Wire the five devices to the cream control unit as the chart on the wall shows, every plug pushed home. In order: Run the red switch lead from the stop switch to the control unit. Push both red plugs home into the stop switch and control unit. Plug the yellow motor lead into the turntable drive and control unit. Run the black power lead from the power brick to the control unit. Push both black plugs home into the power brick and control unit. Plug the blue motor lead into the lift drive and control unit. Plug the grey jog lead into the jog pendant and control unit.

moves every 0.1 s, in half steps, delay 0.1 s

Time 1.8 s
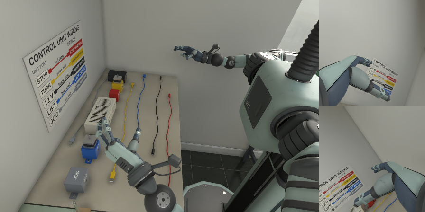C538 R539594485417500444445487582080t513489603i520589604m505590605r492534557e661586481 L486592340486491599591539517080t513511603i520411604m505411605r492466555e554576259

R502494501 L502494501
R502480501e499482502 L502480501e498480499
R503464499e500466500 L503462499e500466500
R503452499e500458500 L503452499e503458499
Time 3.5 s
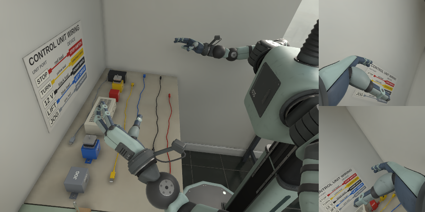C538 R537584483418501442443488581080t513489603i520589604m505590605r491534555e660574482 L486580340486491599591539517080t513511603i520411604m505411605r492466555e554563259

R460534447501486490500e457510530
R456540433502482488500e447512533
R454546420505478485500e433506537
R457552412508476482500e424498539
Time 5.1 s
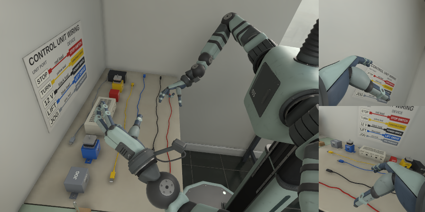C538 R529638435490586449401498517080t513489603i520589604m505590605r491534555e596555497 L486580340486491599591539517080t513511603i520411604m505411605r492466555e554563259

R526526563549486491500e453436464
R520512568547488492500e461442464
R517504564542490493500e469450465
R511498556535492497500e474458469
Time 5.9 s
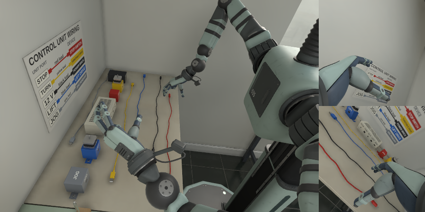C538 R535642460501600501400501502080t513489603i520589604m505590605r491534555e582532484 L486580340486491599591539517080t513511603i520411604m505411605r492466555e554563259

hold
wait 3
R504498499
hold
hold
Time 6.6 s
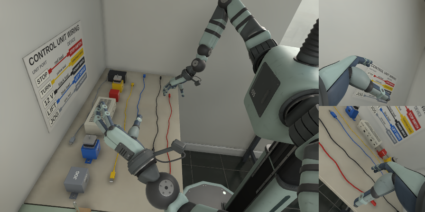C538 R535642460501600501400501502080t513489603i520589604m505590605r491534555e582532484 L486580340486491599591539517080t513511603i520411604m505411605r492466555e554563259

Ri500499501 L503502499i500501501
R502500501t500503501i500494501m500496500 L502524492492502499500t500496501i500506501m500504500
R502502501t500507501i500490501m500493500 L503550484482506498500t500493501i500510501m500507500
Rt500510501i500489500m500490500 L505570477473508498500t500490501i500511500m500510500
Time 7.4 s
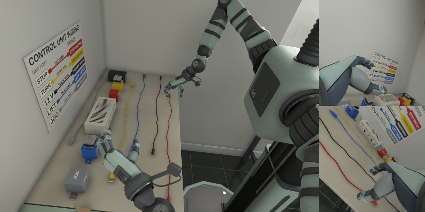C538 R535643460501600501400501502060t513503604i520575605m505576605r491534555e581532485 L488599334493514599592539501060t513497604i520425605m505424605r492466555e556564258

R502502501501500498500t500511500i500489500m500489500 L522574465465510497500t500488500i500511500m500511500
Rt500511500i500489500m500489500 L523564468463508497500t500489500i500511500m500511500e514490490
R502502501t500504500i500498500m500498500 L522552471463504497500t500496500i500502500m500502500e518482489
Rt501520495i499490498m500490497r500500498 L520540477465500497500t501480495i499510498m500510497r500500498e520478490
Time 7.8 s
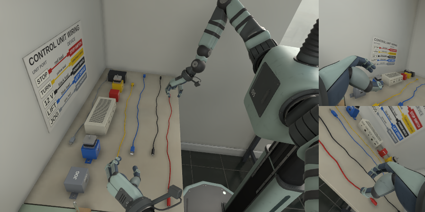C538 R535643460502600502400502502034t513515605i520562605m505562605r491534555e581532484 L492617326500540592593535485034t513484605i520438605m505438605r492466555e559563257

Rt500499500i500498500m500498500r500500501 L518530483465498497500t500501500i500502500m500502500r500500501
R502502501t500500501i500497500m500497500r500500501 L518526483463496497500t500500501i500503500m500502500r500500501
Rt501507498i500496499m500496499r501500500 L520526483463496498500t501492498i500505499m500505499r500500499
Rt503526490i499487496m500488495r500500497 L520526483463498498500t500501500i501500500m500500501r500501500
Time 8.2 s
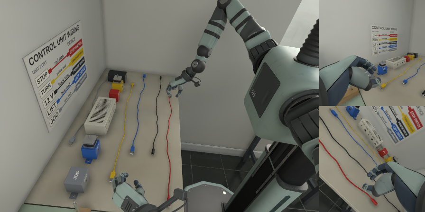C538 R535644460502600502400502502023t513522604i519558605m505557605r491534555e580533484 L496625321501562578593528477023t513478604i519442605m505443605r492466556e563557255

R502500501t500498500i501501500m500501500r500499500 L520524483463498498500r500501500
R502502501m500505502r500500501 L522522484465496497500m500497501r500500501
L522522484465496497500
Ri500503501 L523520482463496498500
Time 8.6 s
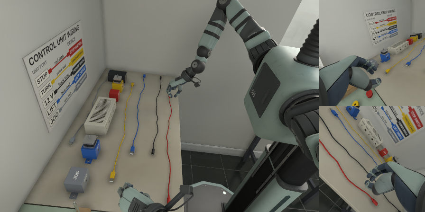C538 R535644460502600502400502502013t514528603i520554604m505555604r492533555e580533484 L500632317500581559594520473022t513478604i520443605m505443605r492467555e564548256

R502500501 L525520483463496498500
L525520483465496499500
R502502501 L525520483465496497500
L527518481465496497500e482472524
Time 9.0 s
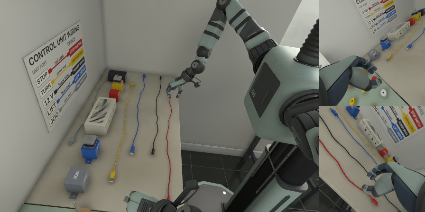C538 R535645460502600502400502502024t513521604i520558605m505557605r492534555e580533484 L504637312499594535595511472023t513479604i520443605m505442605r492466556e561540260

L527518481465498497500e482476524
R502500501 L524514485469498498500
L521512488473498500500
R502500501 L516508490479498500500
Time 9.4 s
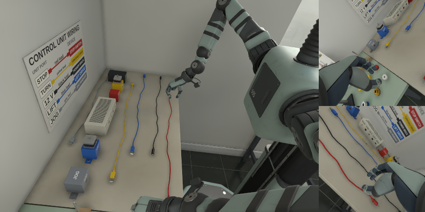C538 R535645460502600502400502502024t513521604i520557605m505557605r492534555e580534485 L510641307501600508596502472023t513479604i520443605m505442605r492466556e557534266

L511506491485498499500
L508504496
L504502499498500499500
hold
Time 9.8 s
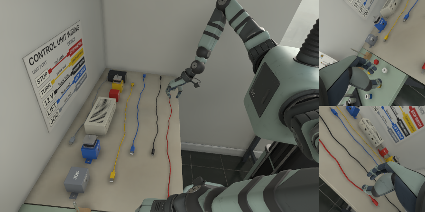C538 R535645460502600502400502502024t513521604i520557605m505557605r492534555e580534485 L512643305501600499596499473023t513479604i520443605m505442605r492466556e555533268

L503498499
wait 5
L503498499
hold
hold
B500499500
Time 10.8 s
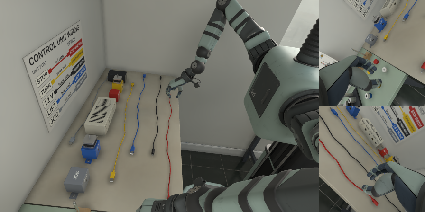C538 R535645460502600502400502502024t513521604i520557605m505557605r492534555e580534485 L512643305501600499596499473023t513479604i520443605m505442605r492466556e555533268

B498492503
B496479508
L504496506 B493464514
B491453517
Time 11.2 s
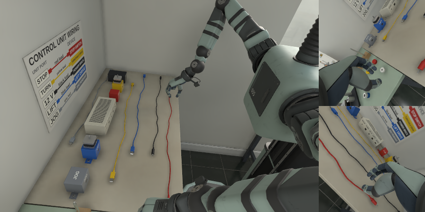C538 R535645463502600502400502501024t513521604i520557605m505557605r492534555e580534488 L515644307501600499597498475023t513479604i520443605m505442605r492466556e557533271

B489447519
B490447519
B491452518
B493462515
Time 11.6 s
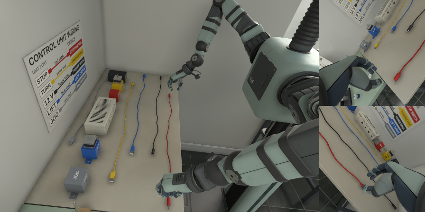C538 R538645482502600501400502495024t513521604i520557605m505557605r492534555e581534506 L527642325501600498598499480023t513479604i520443605m505442605r492466556e570533289

B495475510
hold
hold
hold
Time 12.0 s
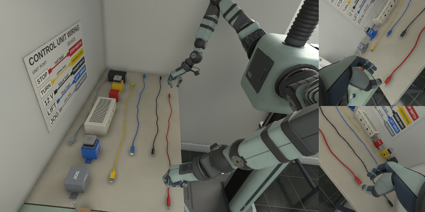C538 R538645488502600501400502493024t513521604i520557605m505557605r492534555e580534516 L530642332501600498598499483023t513479604i520443605m505442605r492466556e576533299

hold
hold
hold
hold
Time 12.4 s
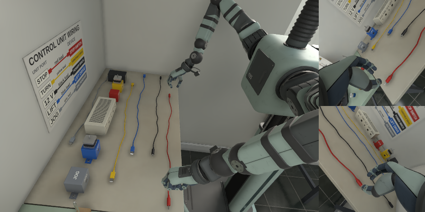C538 R538645487502600502400502493024t513521604i520557605m505557605r492534555e580534516 L530643330501600499598499483023t513479604i520443605m505442605r492466556e576533298

hold
hold
R496512499 L504522499
R494526500 L508540502
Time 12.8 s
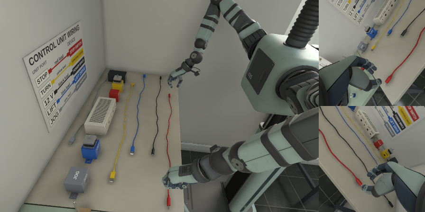C538 R538645487502600502400502493024t513521604i520557605m505557605r492534555e580534516 L530643331501600499598499482023t513479604i520443605m505442605r492466556e576533298

R494526500 L507540504
R496516501 L505528504
R500508500501500503500 L504516501499498502500
R502504501 L504506499
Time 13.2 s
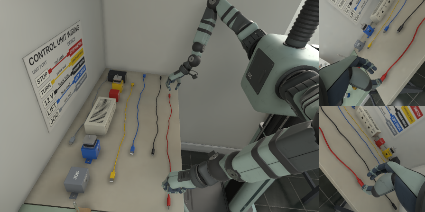C538 R536650487502600502400502493024t513521604i520557605m505557605r492534555e577538516 L531651331501600499598498483023t513479604i520443605m505442605r492466556e573540297

L502500501500500500500
R500500500 L502500501
hold
hold
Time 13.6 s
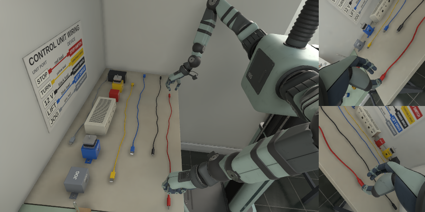C538 R536651487501600502400501493024t513521604i520557605m505557605r492534555e577539516 L531652331501600498599499483023t513479604i520443605m505442605r492466556e572541297

R498514499500498500500 L498514499
R494532498498498499500 L494532498
R492540498498498499500 L490540497
R494540498 L492540498
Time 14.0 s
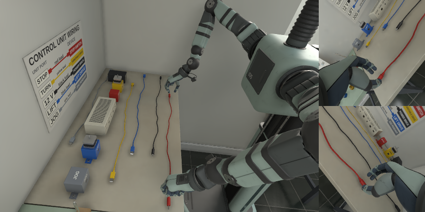C538 R535655487501600501400502492024t513521604i520557605m505557605r492534555e575543516 L530656331501600498599499483023t513479604i520443605m505442605r492466556e571544297

R498530499 L496530499
R502518501 L503520499
R502508501 L502508501
R502504501
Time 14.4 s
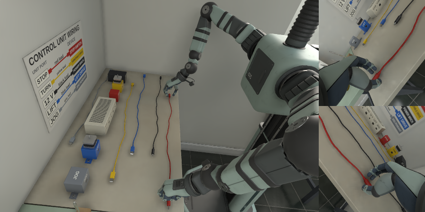C538 R534661486502600501400502491024t513521604i520557605m505557605r492534555e572549516 L529662331501600498599498483023t513479604i520443605m505442605r492466556e567551297

L502500501
hold
hold
hold
R502500501 L503500499
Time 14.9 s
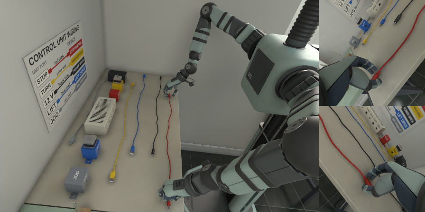C538 R534662486501600501400502491024t513521604i520557605m505557605r492534555e571550516 L529663331501600499599499483023t513479604i520443605m505442605r492466556e567551297

R502502501 L503502499
L502502501
hold
hold
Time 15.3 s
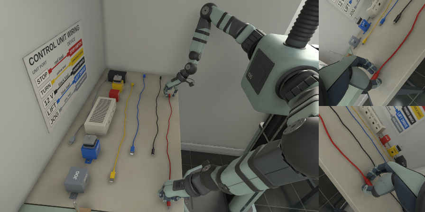C538 R534662486501600501400502491024t513521604i520557605m505557605r492534555e571550516 L529663331501600499599499483023t513479604i520443605m505442605r492466556e567552297

hold
R503502499 L503500499
L503502499
R502502501
hold
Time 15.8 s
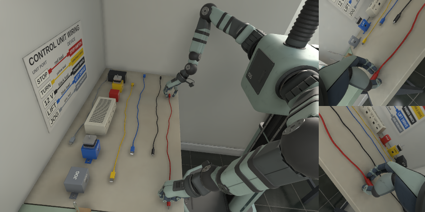C538 R534663486501600501400502491024t513521604i520557605m505557605r492534555e571550516 L529664331501600499599499483023t513479604i520443605m505442605r492466556e567552297

hold
R502498501
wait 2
R502500501 L502502501
R502502501
hold
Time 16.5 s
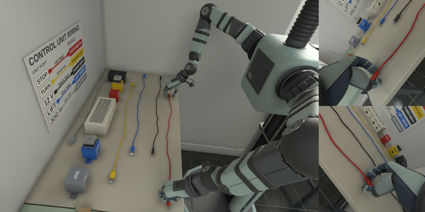C538 R534663486501600501400502491024t513521604i520557605m505557605r492534555e571551516 L529664331501600499599499483023t513479604i520443605m505442605r492466556e567552297

L502500501
hold
hold
R503502499t500501500i500499500m500499500 L502502501i500501500m500502500
R503504497t500504500i500495500m500496500 Lt500496500i500504500m500505500
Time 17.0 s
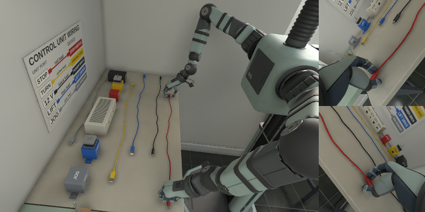C538 R534663486501600501400502491024t513521604i520557605m505557605r492534555e571551516 L529664331501600499599499483023t513479604i520443605m505443605r492466556e566552298

L502502501
R504502499t500504500i500495500m500496500 Li500504500m500505500
Rt500503500i500495500m500496500 Lt500497500i500504500m500505500
Rt500503500i500495500m500496500 Li500504500m500505500
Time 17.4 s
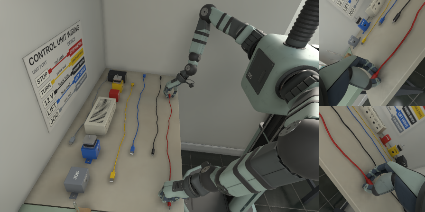C538 R534663486501600501400501492015t513525604i520553605m505553605r492534555e571551515 L529665331501600499599499483015t513475604i520447605m505448605r492466556e566553298

Rt499503500i500495500m500496500 Lt500497500i500505500m500505500
Rt499503500i500494500m500496500 Lt500497500i499505500m500505500
Rt500504500i500494500m500495500 Lt500501500i499505500m500501500
Rt500499500i500496500m500499500 Li500505500
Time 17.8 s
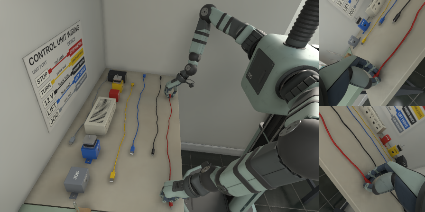C538 R534663486501600501400501492008t513527604i520548606m505549605r492534555e571551516 L529665331501600499599499483009t513474604i520452605m505453606r492466556e566553298

Rt501507498i499497498m500498498r500500499 Lt500497500i500501500m500503499
Rt501515495i498494497m500495497r500500497 Lt501488497i499503498m500506497r500500498
Rt502520493i498493496m499493496 Lt502482494i498505497m499509496
R503492499501496498500t502518493 L502490501498502499500t502481493i498507497r500500497
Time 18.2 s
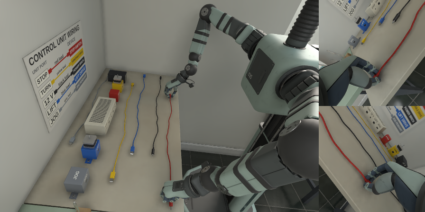C538 R534663486501600501400501492006t512528604i520546605m506548605r492534554e571551516 L529665331501600499599499483007t513473604i520454605m506453605r492466555e566553298

R499474496500488500500i498491496m499492496r500500498 L501470504497510501500i498508497m499510496
R497456489501480503500r500500498 L497452516499520502500m500510495r500500498
R499448479501470503500r500500498 L498442531499530502500r500500498e513456504
R496454473501460503500 L498448552497542503500t501482494i499509497r500500498
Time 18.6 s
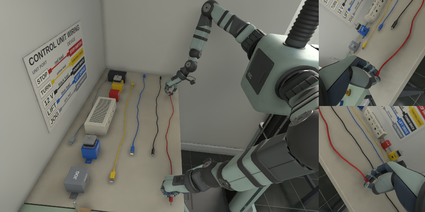C538 R533657484501600502402501481005t513529604i520547605m505548605r492534551e572547515 L529658333500600498596499473005t513472604i519454605m506454606r492466552e568548298

R495468475501448503500t502517494r500500498 L497466575497552503500
R496482480503442503500 L495484593497558503500m498510495r500500498
R496490480503442503500e494494492 L497492600497558503500
R497492476501440503500r500501498 L500494605497560503500
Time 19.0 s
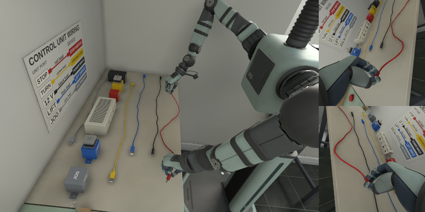C538 R532651479498600504417500445005t513529604i520547605m505548605r492534549e573540514 L528651350497600496578500438005t513472604i520454605m505454606r492466550e564542304

R500490475501440503500 L502494606499562504500t501481493i498509496m500511495r500499498
R500492473503440505500 L500494605499560504500
R499494472503440505500 L498492602497560503500
R499494472501442503500m500491496r499501499 L499492601497558503500
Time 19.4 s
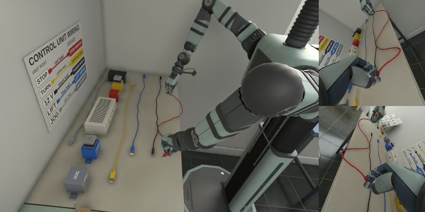C538 R532650473493600505449501414005t513529604i520547605m505548605r492535547e570539510 L527650373492600496543500410005t513472604i519455605m505454606r492465548e553541318

R498494474501446503500 L500494592497554503500r500499499
R499494479501452503500 L501496582499548502500
R499494483501462503500 L502496566499538502500e481508551
R502496486501474503500 L502496545499526502500
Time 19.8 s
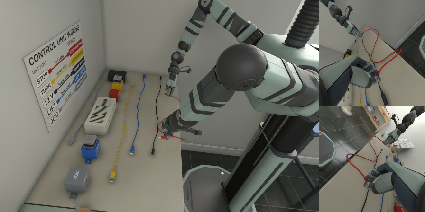C538 R530649468490599503485501401005t513529604i520546605m506548605r491536547e564538503 L527650392489599498506499400005t513472605i519455605m505454606r492464547e546540335

R502498492502488501500 L502496520499512502500
hold
R503498499500500500500 L501498498
hold
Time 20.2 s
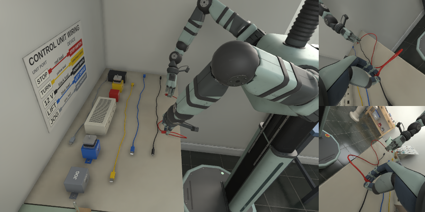C538 R530649467489599503494502400005t513529604i520546605m506548605r491536547e562538500 L527649396488599498497498400005t513472605i519455605m505454606r492464547e544540340

hold
hold
L501500496
hold
L501500498
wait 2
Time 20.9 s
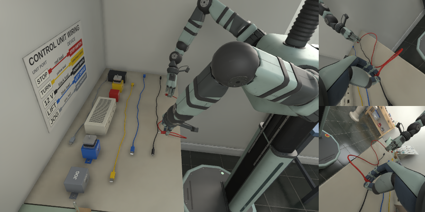C538 R531649467489599503494502400005t513529604i520546605m506548605r491536547e562538501 L526649396488599498497498400005t513472605i519455605m505454606r492464547e544540339

hold
B505500500
B515500500
B526500500
B535501500
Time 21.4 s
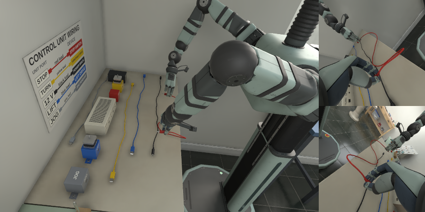C538 R526648467489599503494502400005t513529604i520546605m506548605r491536547e556538501 L522649396488599498497498400005t513472605i519455605m505454606r492464547e538541340

B542501500
B546500500
B546500500
B544501500
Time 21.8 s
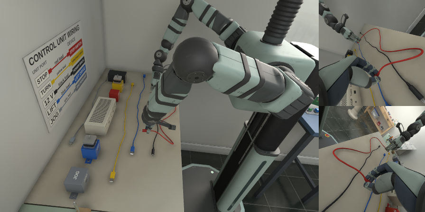C538 R508649468490599503494502400005t513529604i520546605m506548605r491536547e542538501 L504650397489599498497498400005t513472605i519455605m505454606r492464547e525541340

B539501499
B531500500
B522500500
B511500500
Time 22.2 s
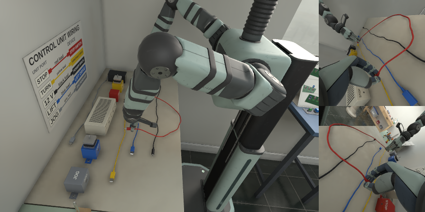C538 R492649469490599503494502400005t513529604i520546605m506548605r491536547e526538502 L488650398489599498497498400005t513472605i519455605m505454606r492464547e507540341

L507496498
hold
hold
hold
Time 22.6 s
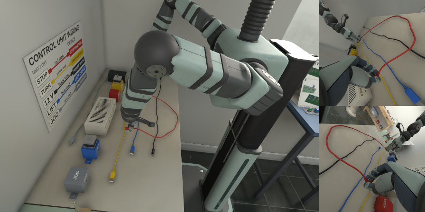C538 R492648469489599503494502400005t513529604i520546605m506548605r491536547e523537502 L487649398488599498497498400005t513472605i519455605m505454606r492464547e505540341

hold
hold
hold
hold
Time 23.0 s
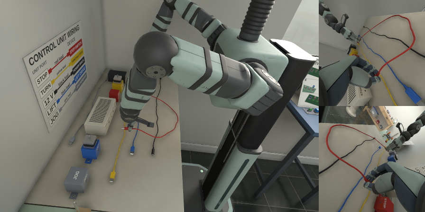C538 R491649469490599503494502400005t513529604i520546605m506548605r491536547e523538502 L487650398489599498497498400005t513472605i519455605m505454606r492464547e505541341

R482506496500494500500 L491506516500506500500
R460516493501488503500 L477516531500512500500
R450522492501486503500 L468520534500514500500
R451520495501486503500 L466520527499514502500
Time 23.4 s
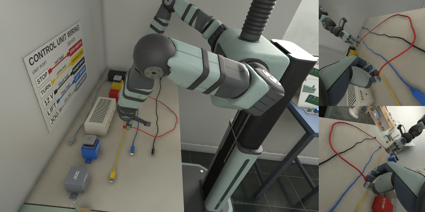C538 R484652468488599502501502400005t513529604i520546605m506548605r491536547e519543499 L482652403488599499490498400005t513472605i519455605m505454606r492464547e503544346

R463516497502488501500 L474516517499512502500
R478510497500490500500 L483510507499510502500
R490504497499494502500 L491504501
R498500499
